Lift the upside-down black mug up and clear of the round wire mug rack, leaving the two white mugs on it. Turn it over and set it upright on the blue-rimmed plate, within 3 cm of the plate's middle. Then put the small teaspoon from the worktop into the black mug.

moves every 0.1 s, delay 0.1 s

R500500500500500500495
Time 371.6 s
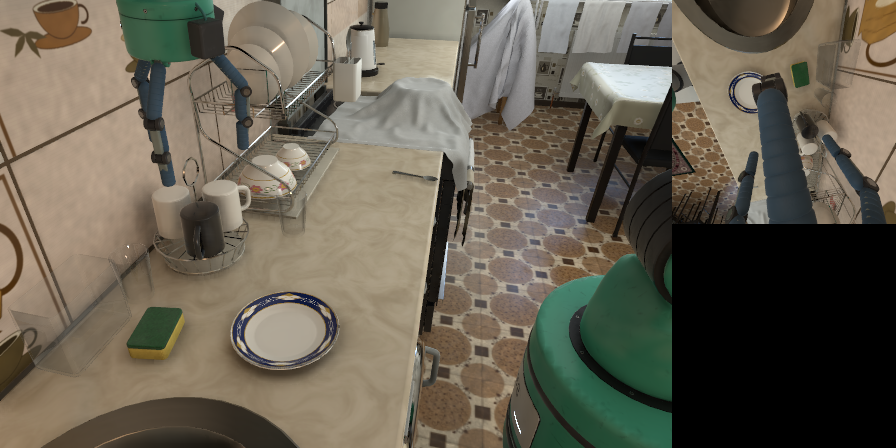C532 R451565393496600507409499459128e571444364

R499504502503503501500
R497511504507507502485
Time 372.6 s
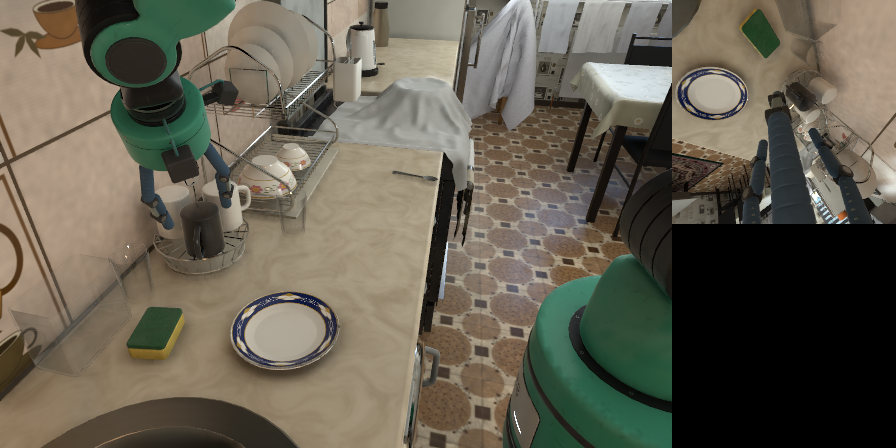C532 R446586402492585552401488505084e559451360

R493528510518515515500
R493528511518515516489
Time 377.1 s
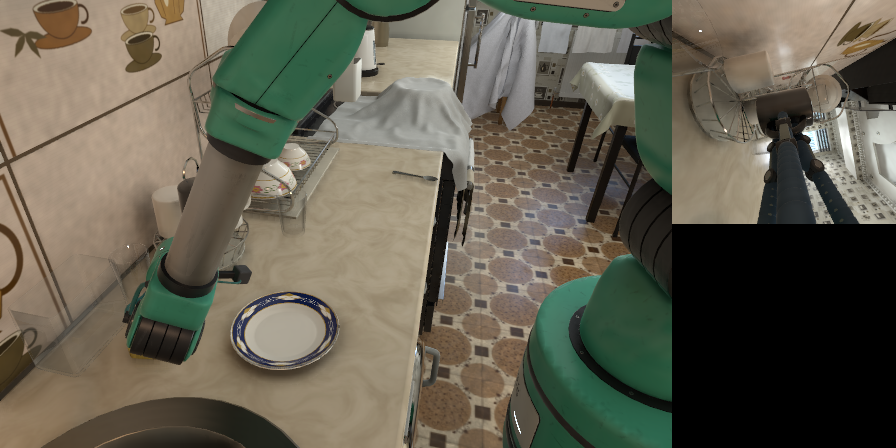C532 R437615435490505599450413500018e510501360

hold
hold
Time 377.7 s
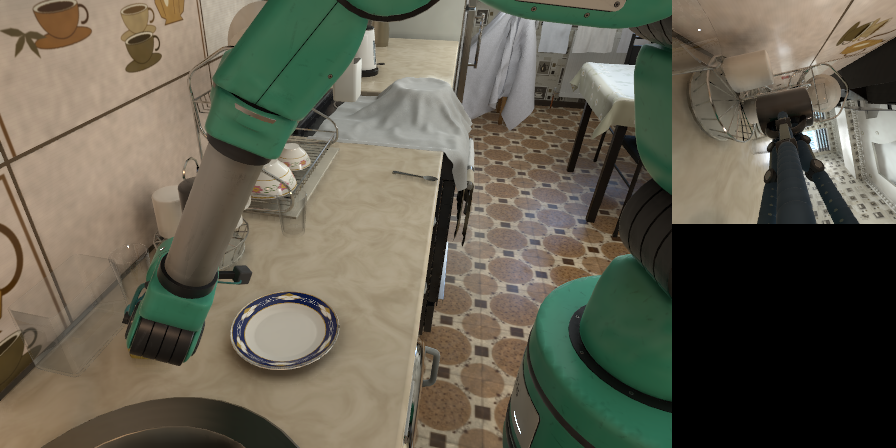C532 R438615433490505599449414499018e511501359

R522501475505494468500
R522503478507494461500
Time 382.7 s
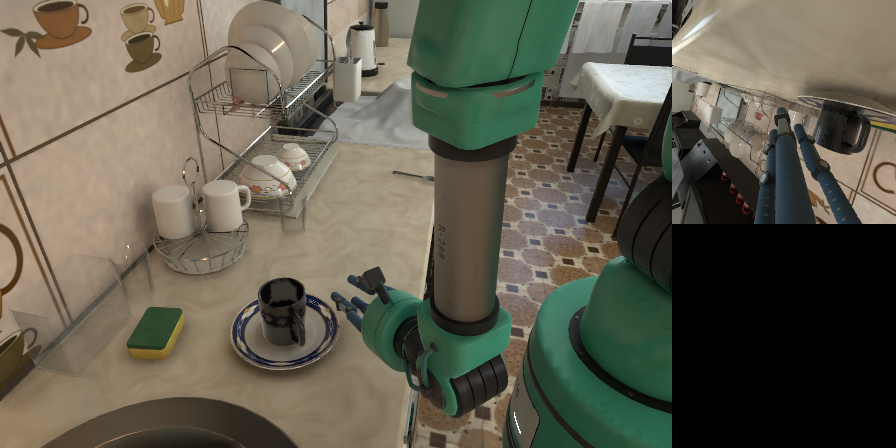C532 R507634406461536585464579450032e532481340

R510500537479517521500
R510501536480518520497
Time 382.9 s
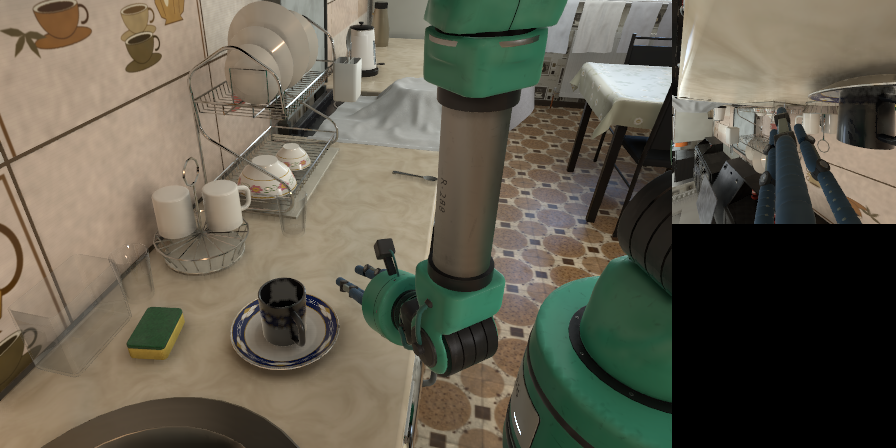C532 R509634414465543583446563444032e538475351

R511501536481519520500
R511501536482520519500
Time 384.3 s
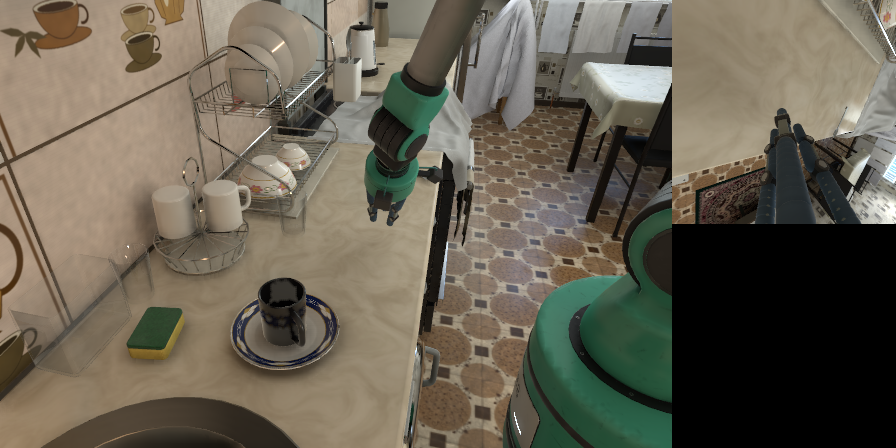C532 R527636477502587549436463567029e568459394

R511500540493536510500
R512500542494537510500
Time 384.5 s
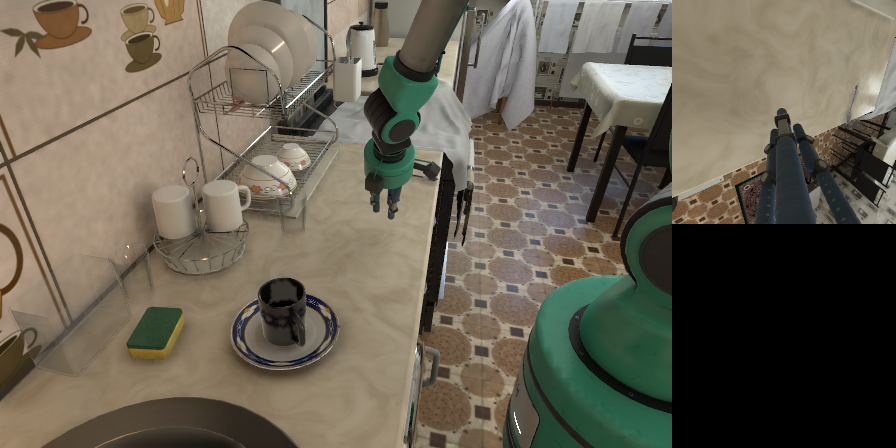C532 R530636485507590543459464584026e565458402

R512501544495538511500
R512501545496539513500
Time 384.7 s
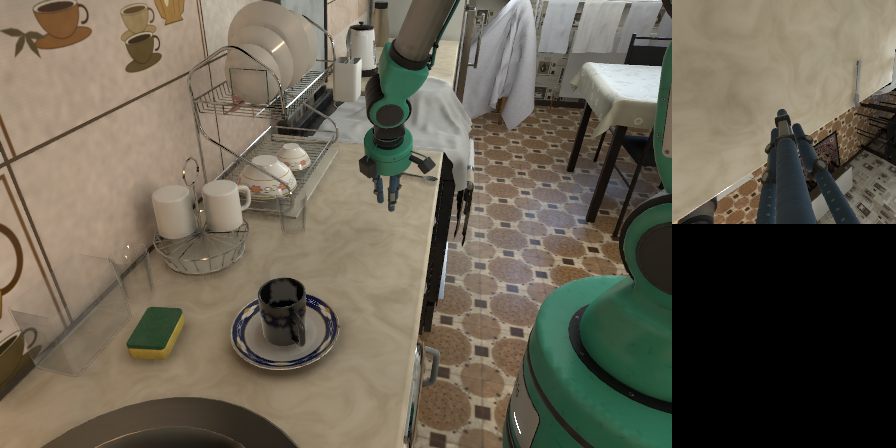C532 R532636495511593536487465593026e564459410

R511500545498538516500
R511499546499537518500
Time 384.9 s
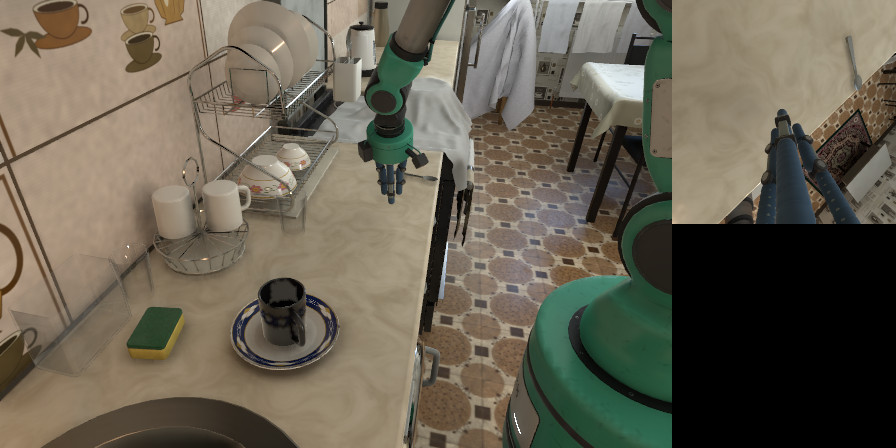C532 R535636505510595530518469593026e564461418

R510499546500536520500
R510500544499534521500
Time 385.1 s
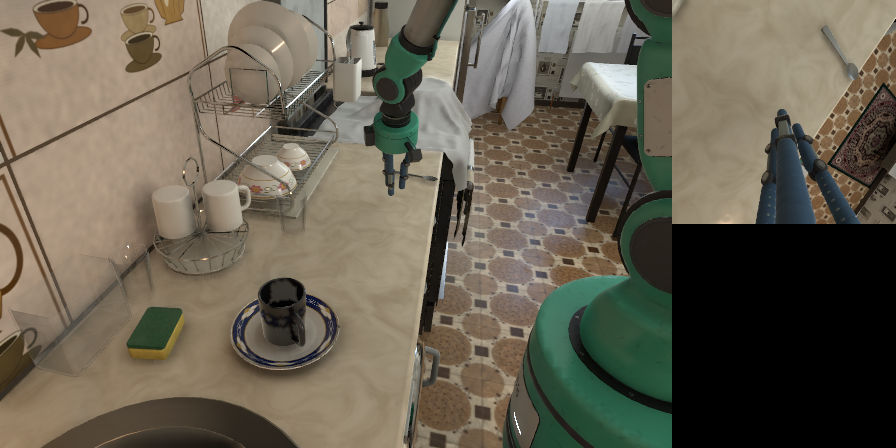C532 R537636514505596527547474584026e567463424

R509500540498531521500
R508499538498529520500
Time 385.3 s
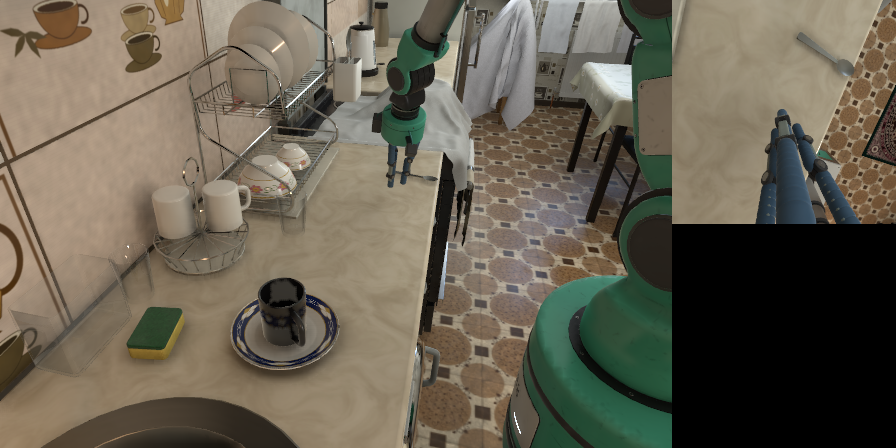C532 R539637524496597525570484570026e571465430

R508499536497527519500
R508500536496527518500
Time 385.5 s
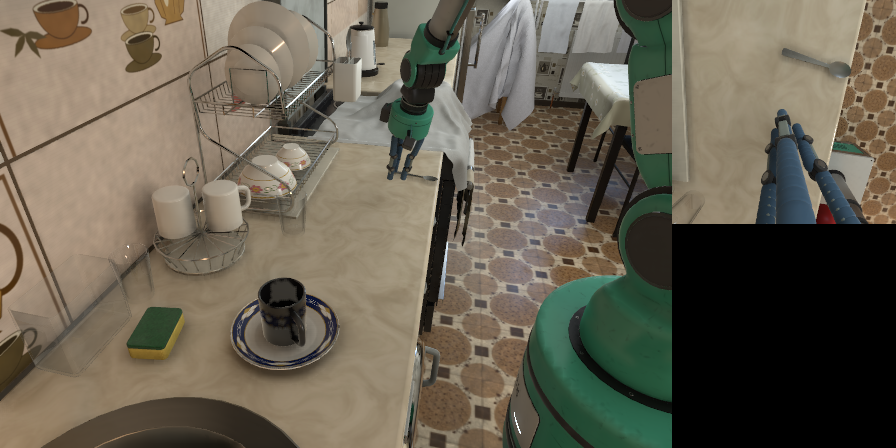C532 R541636532488596525585497553026e575466435

R508500538494528519500
R508501541491531522500
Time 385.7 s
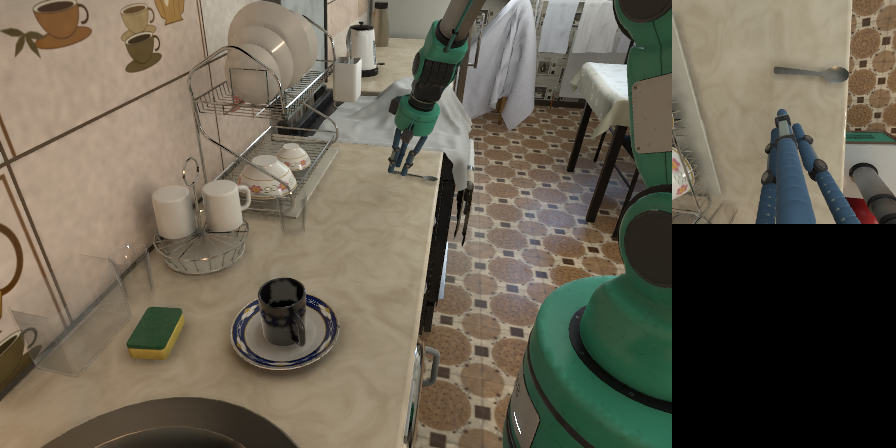C532 R543637540480595525593510534026e579469440

R510501544489533523500
R510504544486532523500
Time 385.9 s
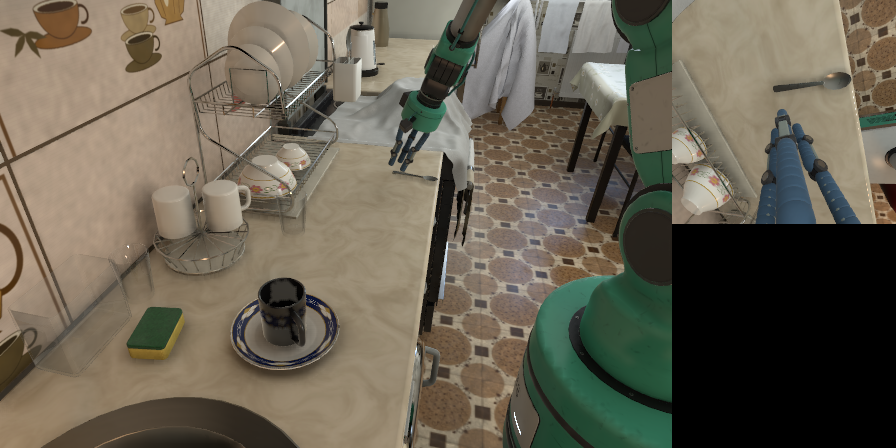C532 R545637549470593523596528510026e583473445

R508506539486528521500
R507508531489522516500
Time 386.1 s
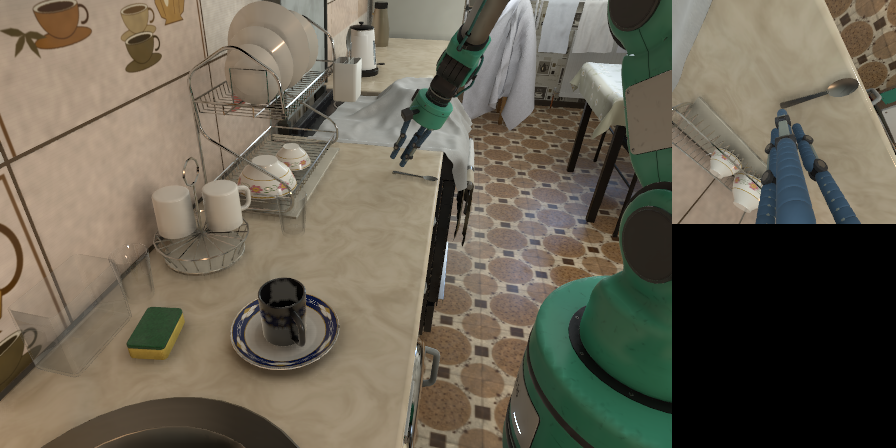C532 R547638559461590521589543484026e588479453

R504506519493515511500
R501503507
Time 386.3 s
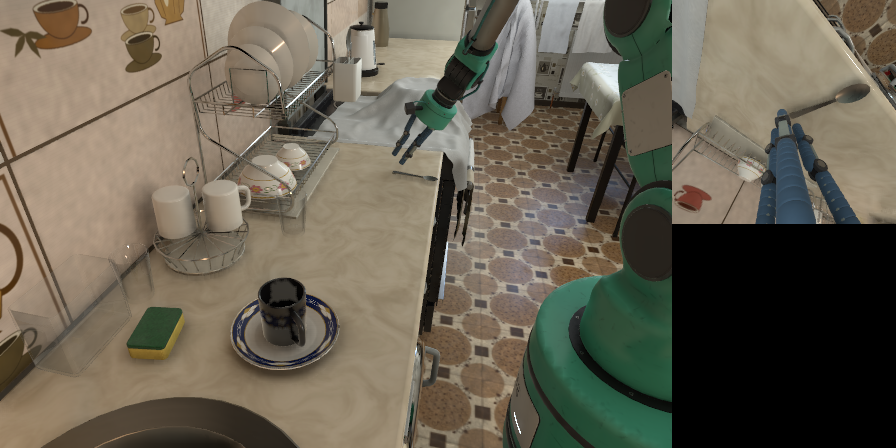C532 R548640565455587521581550468026e591484459

R501501501
hold
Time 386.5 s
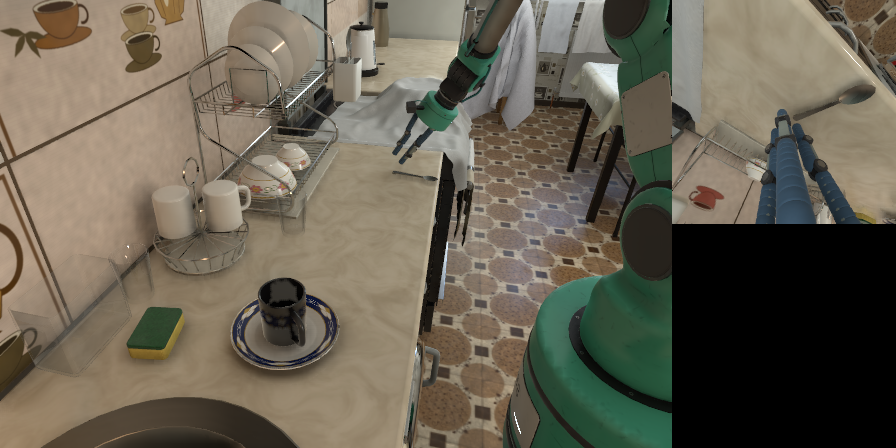C532 R549640566453586521578551464026e593486460

R500499499500500500500
hold
hold
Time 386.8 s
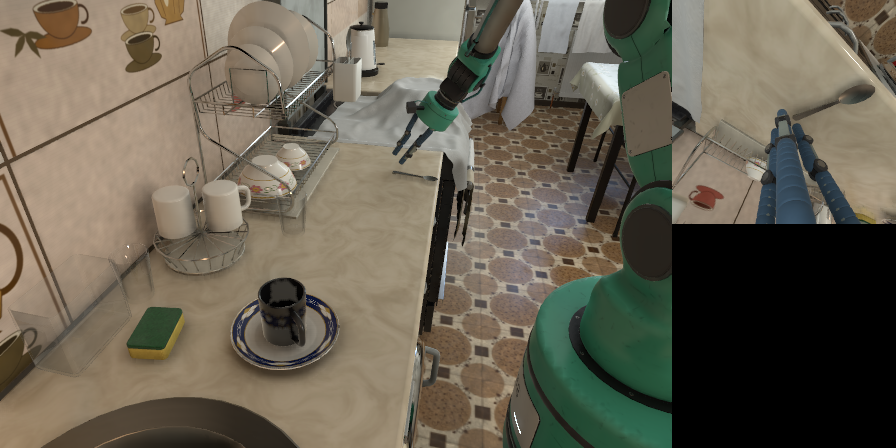C532 R549640566453586521578552464026e593486460

R500500500
R499501499
R495505495
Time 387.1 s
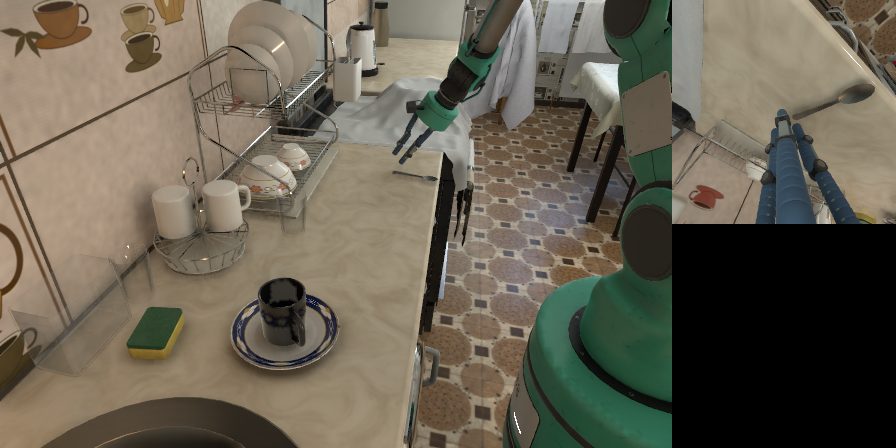C532 R549640566453586521578552464026e593486460

R491510489
R491513489
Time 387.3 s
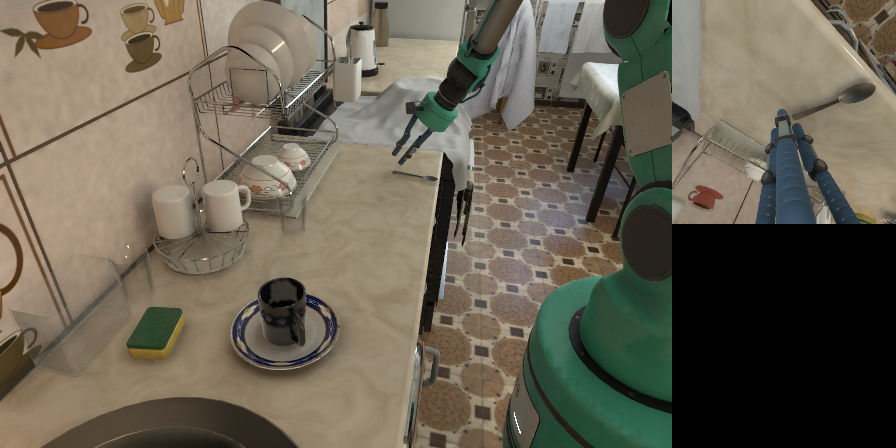C532 R548641565453586521578551465026e592486460

R493514492
R496512496
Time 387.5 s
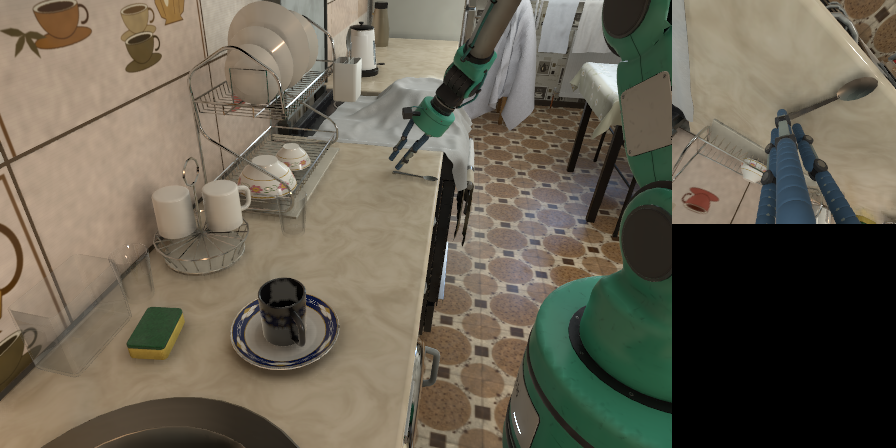C532 R546644562453586521578551465026e591487460

R499509498
R500505500
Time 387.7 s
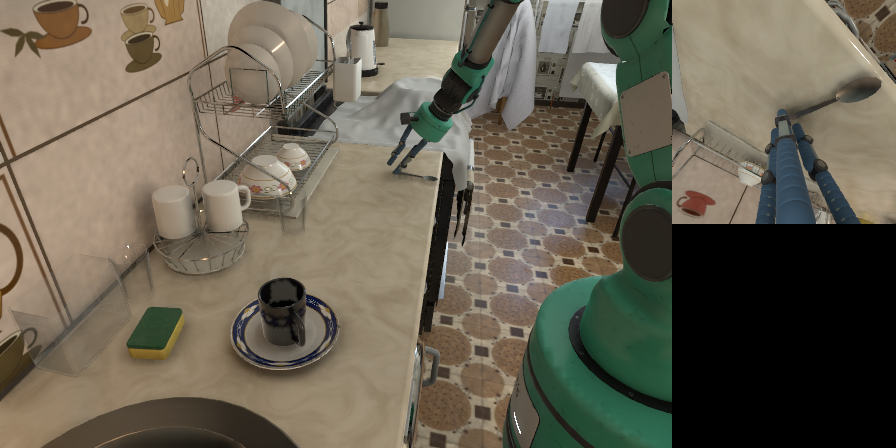C532 R545647561453586521578551465026e590488461

R500502500
R499500500500500500489
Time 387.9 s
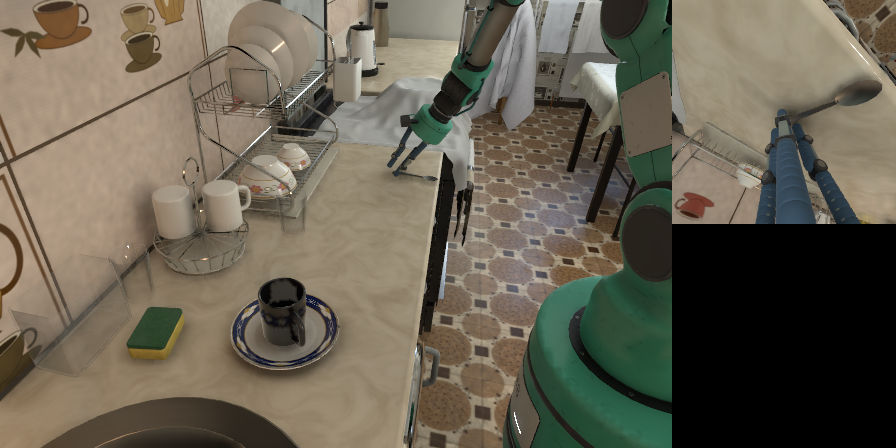C532 R545648561453586521578551464025e590489461

hold
hold
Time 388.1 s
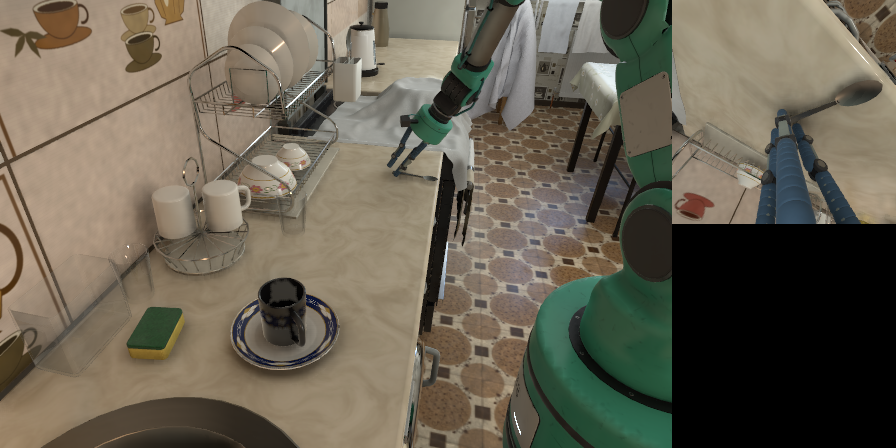C532 R545648561453586521578551464026e590489461

hold
hold
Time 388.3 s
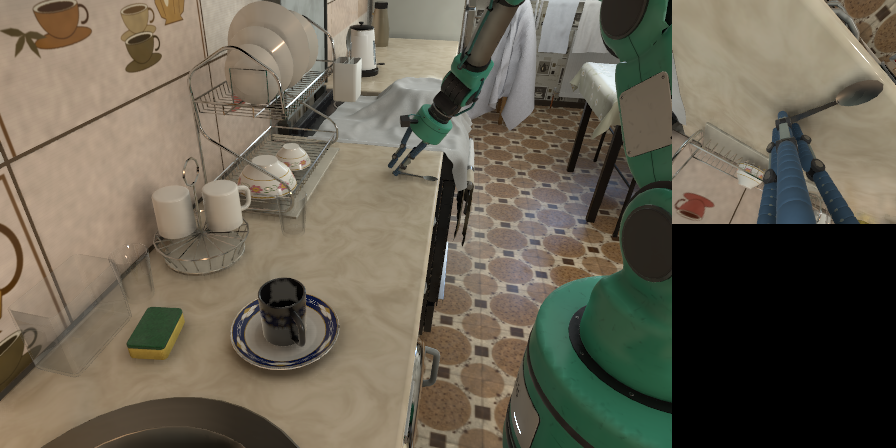C532 R545648561453586521578551464016e590489461

hold
R500500500500500500491
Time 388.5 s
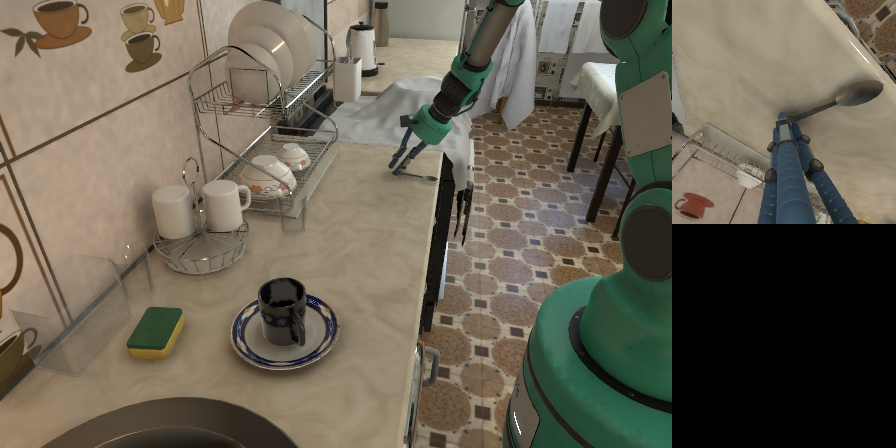C532 R545648561453586521578551464016e590489461

hold
R500501500
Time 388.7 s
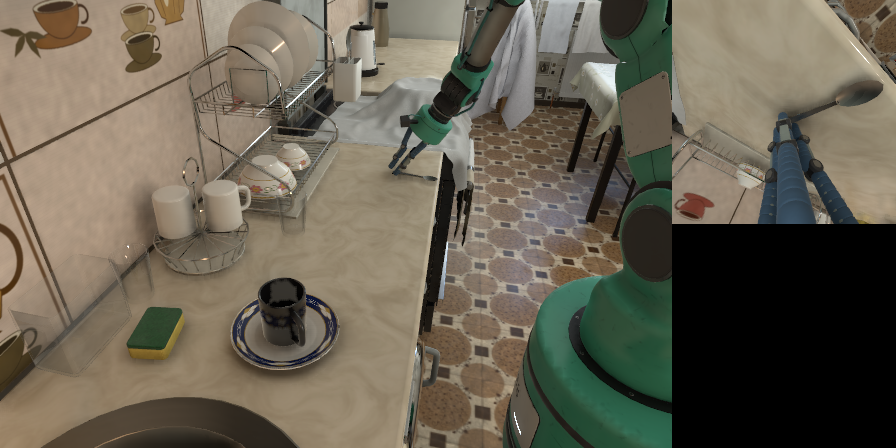C532 R545648561453586521578551464015e590489461

hold
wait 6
R498492496
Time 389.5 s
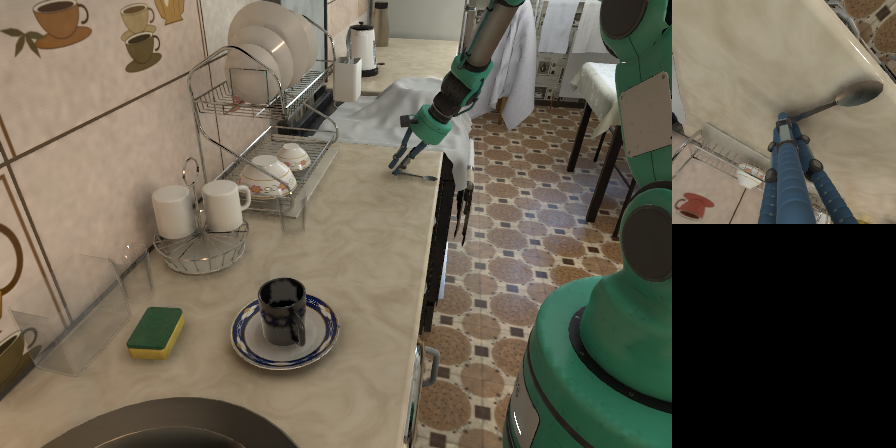C532 R545648561453586521578551464015e590489462

R495484489500498501500
R488480476499496503500
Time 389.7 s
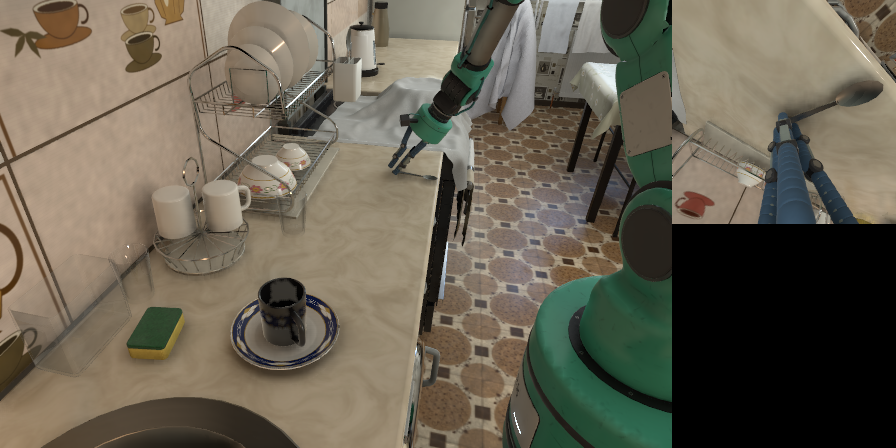C532 R544646560453586521578552465015e590488461

R481484464497493505500
R476486455496491506500
